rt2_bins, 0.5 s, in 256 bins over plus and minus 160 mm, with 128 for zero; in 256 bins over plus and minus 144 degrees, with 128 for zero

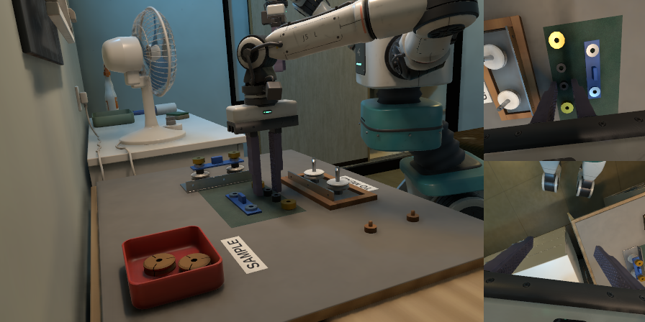R 372 8 253, 0 0 -100, 0 100 0, 128. L 382 455 31, 0 0 -100, 86 51 0, 30. Base. Camera 295 1189 273, 17 -95 -24, -98 -16 -8

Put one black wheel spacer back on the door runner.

0 128 128 128 128 128 128 0 128 128 127 128 128 128 255 128 128 128
